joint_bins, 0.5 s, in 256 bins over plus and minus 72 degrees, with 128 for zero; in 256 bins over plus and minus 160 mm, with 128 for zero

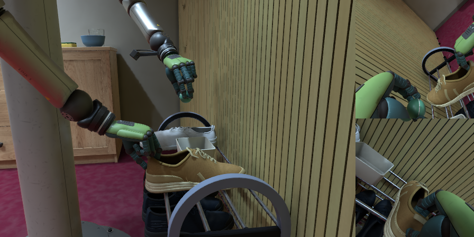R joints 2 9 -64 46 86 31 -49, 325 -36 468, 28 9 -96, 91 30 29, 5, tips 16 37 124, 23 59 125, 7 55 125, -10 40 62, -21 39 56. L joints 9 44 -63 87 -45 0 65, 380 147 618, 31 -14 -94, -50 82 -29, 31, tips 15 -26 125, 22 -71 128, 4 -73 132, -9 -33 67, -20 -33 62. Camera 536 -641 727, -21 95 -22, 98 21 -2

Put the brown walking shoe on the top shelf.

115 140 134 162 135 133 107 0 129 132 126 128 127 128 128 126 126 128 128 125 127 129 125 113 119 142 131 130 142 122 43 128 128 128 128 128 128 128 128 128 128 128 128 128 128 128
